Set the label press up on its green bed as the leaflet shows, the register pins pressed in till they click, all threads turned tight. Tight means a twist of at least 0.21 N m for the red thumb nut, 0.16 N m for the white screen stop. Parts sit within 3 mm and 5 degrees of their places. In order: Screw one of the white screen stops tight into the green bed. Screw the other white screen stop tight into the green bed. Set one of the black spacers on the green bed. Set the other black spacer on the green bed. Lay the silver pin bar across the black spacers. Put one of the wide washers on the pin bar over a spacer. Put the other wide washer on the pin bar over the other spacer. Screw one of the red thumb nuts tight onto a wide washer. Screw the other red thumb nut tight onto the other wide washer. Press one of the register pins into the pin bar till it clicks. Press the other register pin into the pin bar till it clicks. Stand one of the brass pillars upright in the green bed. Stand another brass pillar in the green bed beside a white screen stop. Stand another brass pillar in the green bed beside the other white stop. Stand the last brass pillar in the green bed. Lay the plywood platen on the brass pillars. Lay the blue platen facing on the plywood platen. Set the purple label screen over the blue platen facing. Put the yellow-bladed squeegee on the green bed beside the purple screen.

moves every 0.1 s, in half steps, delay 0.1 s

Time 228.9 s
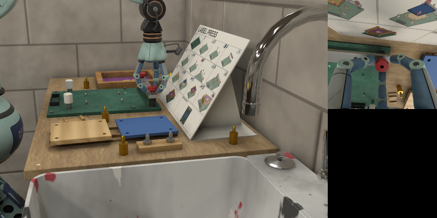C518 R490581556500600501501501400041t500471646i524514646m475514646e425463539

R500500500499382498500t500501500
R500500500500382500500
R500500500498382501500
R500500500499380498500
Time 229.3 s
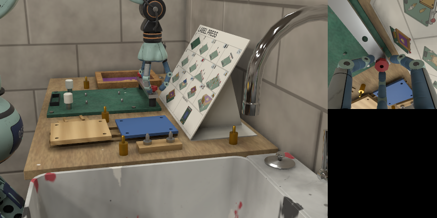C518 R490581556500600501579501439040t500472646i524514646m475514646e425463539

R498500501500382500500
R500498500500380500500
R500500500500380500500
R500500500499380498500
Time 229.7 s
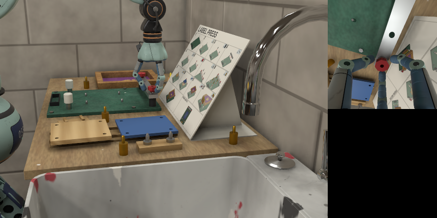C518 R490581556500600501599500512040t500472646i524514646m475514646e424463539

R500500500497382499500
R500500500498382501500
R498500501500382500500
R500500500500382500500
